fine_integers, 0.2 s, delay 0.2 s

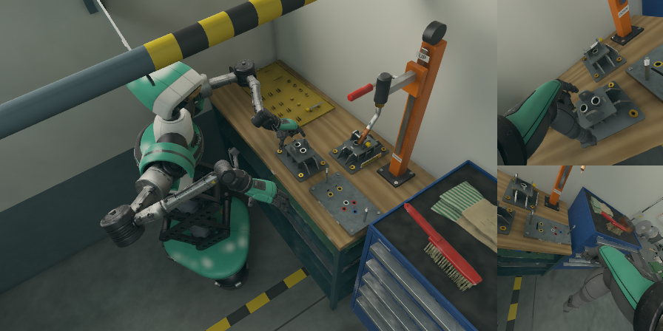R 420 -355 278, 0 0 -100, 100 0 0, 96, tips 15 -12 123, 21 106 124, 4 106 125, -13 107 122, -28 104 102. L 521 36 149, 7 1 -100, -87 -48 -6, 70, tips 15 11 123, 17 -106 124, 6 -43 78, -10 -40 66, -22 -39 59. Base. Camera 503 -985 1217, -12 64 -76, 99 1 -15
41999,-35496,27788,-22219,-22200,-1,9600,1493,-1202,12307,2112,10564,12424,394,10632,12533,-1255,10667,12163,-2816,10435,10223,52061,3645,14931,-26695,15734,-834,7001,1477,1059,12333,1700,-10564,12380,607,-4319,7843,-997,-4028,6594,-2175,-3918,5922,0,0,0

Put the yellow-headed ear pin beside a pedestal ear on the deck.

42005,-35488,27785,-22217,-22201,-5,9600,1492,-1200,12307,2112,10562,12425,393,10631,12533,-1256,10666,12164,-2816,10434,10224,52462,4708,15092,-27202,15231,-945,5831,1466,-97,12490,1473,-9790,12568,602,-4379,7439,-997,-4028,6607,-2156,-3921,5927,20,-3,0
